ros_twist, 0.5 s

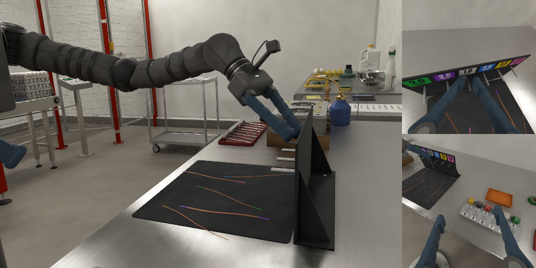R 494 -332 193, 74 18 -65, 37 -92 17, 124. L 847 50 133, 62 -41 -67, -55 -83 0, 19. Camera 805 -610 299, -22 95 -25, 98 21 -5

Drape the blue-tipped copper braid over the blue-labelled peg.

right_twist: {linear: {x: 0.000, y: 0.000, z: 0.000}, angular: {x: 0.00, y: 0.00, z: 0.00}}
right_gripper: {position: 0.124}
left_twist: {linear: {x: -0.025, y: 0.004, z: 0.028}, angular: {x: 0.03, y: -0.01, z: -0.02}}
left_gripper: {position: 0.022}
